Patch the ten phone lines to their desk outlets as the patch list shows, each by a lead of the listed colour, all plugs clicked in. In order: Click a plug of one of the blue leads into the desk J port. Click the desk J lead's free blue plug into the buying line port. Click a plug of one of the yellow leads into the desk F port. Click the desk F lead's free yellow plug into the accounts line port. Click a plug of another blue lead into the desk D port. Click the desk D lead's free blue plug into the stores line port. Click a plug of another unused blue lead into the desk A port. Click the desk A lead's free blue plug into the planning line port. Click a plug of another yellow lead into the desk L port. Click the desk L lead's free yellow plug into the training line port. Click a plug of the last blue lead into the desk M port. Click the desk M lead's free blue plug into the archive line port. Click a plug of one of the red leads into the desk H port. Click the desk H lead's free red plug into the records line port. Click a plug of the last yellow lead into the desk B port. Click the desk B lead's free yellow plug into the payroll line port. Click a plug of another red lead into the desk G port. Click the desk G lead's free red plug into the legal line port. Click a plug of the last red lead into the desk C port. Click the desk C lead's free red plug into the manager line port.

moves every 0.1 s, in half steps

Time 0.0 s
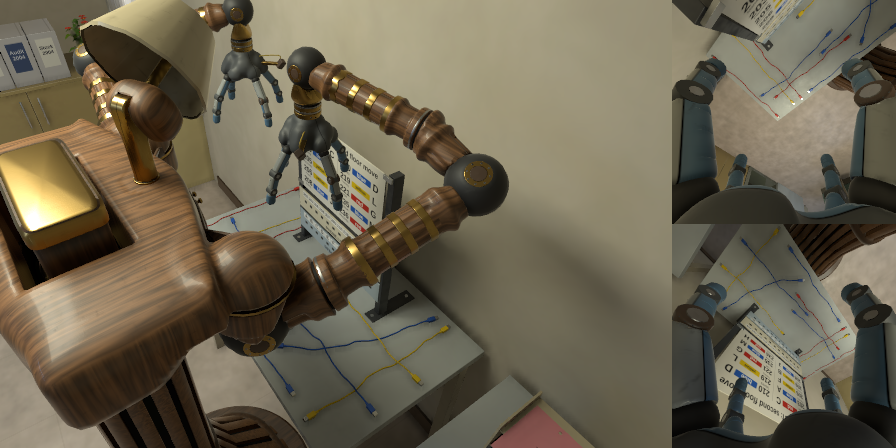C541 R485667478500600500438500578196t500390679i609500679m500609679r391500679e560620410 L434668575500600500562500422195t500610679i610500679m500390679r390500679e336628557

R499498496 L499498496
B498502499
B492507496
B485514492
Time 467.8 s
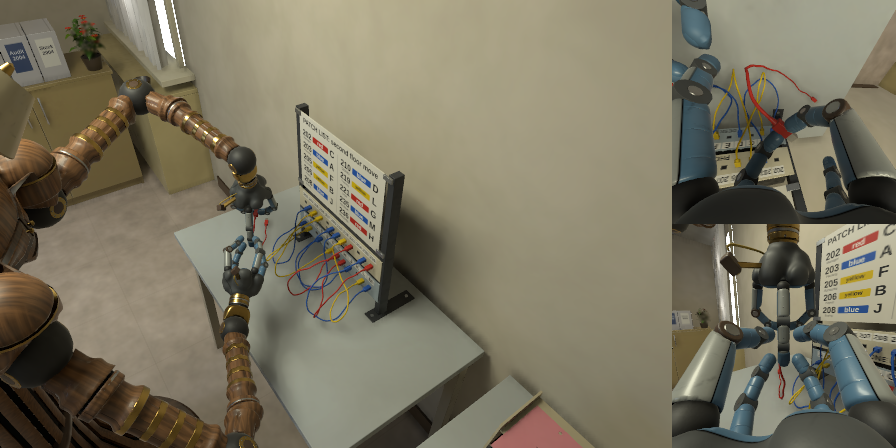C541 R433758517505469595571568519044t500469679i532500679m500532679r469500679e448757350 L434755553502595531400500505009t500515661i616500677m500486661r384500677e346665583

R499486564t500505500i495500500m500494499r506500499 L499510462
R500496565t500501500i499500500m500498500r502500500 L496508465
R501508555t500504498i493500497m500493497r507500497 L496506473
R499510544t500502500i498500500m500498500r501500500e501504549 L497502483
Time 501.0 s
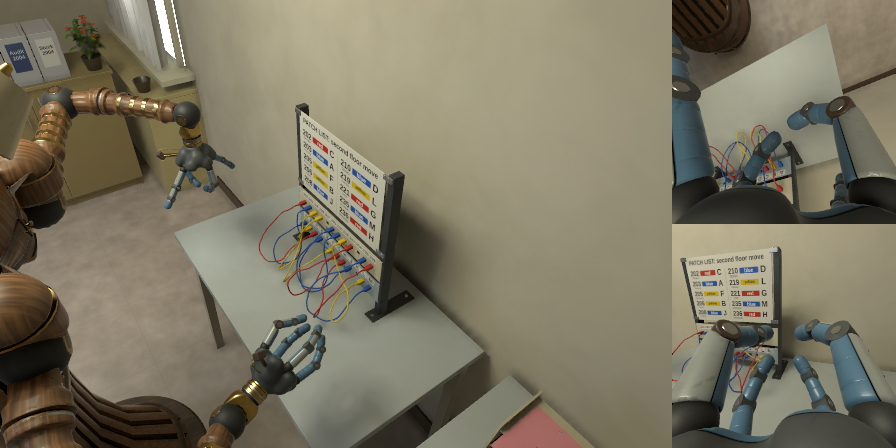C541 R486745425563479574564569465050t500466679i535500679m500535679r465500679e415723278 L386745574500600500418500558020t500520663i646500658m499480662r355500658e282674587

done
